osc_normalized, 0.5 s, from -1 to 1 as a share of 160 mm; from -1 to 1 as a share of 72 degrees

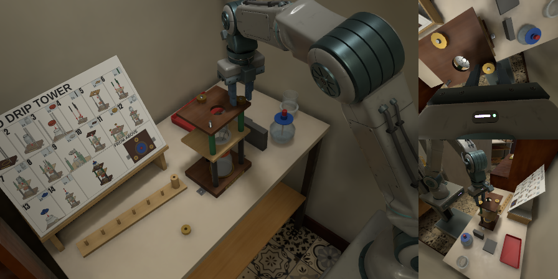R 569 -56 286, 0 1 -100, -29 -96 -1, 37. Camera 88 473 844, 54 -46 -70, -69 -72 -7

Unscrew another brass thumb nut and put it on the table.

[0.002, -0.001, 0.000, -0.001, 0.000, 0.045, 1.00]
